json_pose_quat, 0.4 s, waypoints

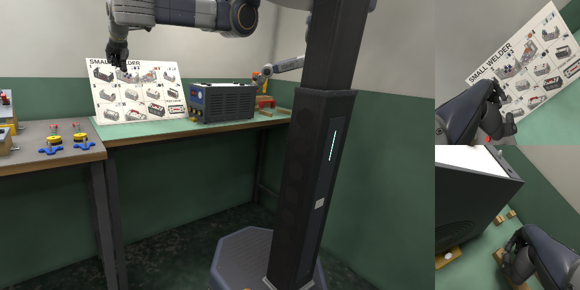R 530 -232 858, 0 0 -100, 91 42 0, 0, tips 17 35 106, 19 54 109, 7 44 67, -10 40 60, -21 40 54. L 483 455 1037, 0 0 -100, -100 8 0, 16, tips 17 -25 106, 17 -69 107, 7 -43 74, -10 -41 66, -21 -39 60. Base. Camera -550 689 1104, 78 -53 -34, -55 -83 5
{"right": {"position": [0.530, -0.232, 0.858], "rotation": [0.001, -0.538, -0.843, 0.000], "gripper": 0.000, "thumb": [0.017, 0.035, 0.106], "index": [0.019, 0.054, 0.109], "middle": [0.007, 0.044, 0.067], "ring": [-0.010, 0.040, 0.060], "little": [-0.021, 0.040, 0.054]}, "left": {"position": [0.483, 0.455, 1.037], "rotation": [0.000, 0.678, -0.735, 0.001], "gripper": 0.016, "thumb": [0.017, -0.025, 0.106], "index": [0.017, -0.069, 0.107], "middle": [0.007, -0.043, 0.074], "ring": [-0.010, -0.041, 0.066], "little": [-0.021, -0.039, 0.060]}, "base": [0.000, 0.000, 0.000]}

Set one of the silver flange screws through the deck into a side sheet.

{"right": {"position": [0.530, -0.232, 0.904], "thumb": [0.018, 0.040, 0.104], "index": [0.019, 0.050, 0.107], "middle": [0.007, 0.045, 0.064], "ring": [-0.011, 0.042, 0.057], "little": [-0.021, 0.041, 0.053]}, "left": {"ring": [-0.010, -0.041, 0.065]}}
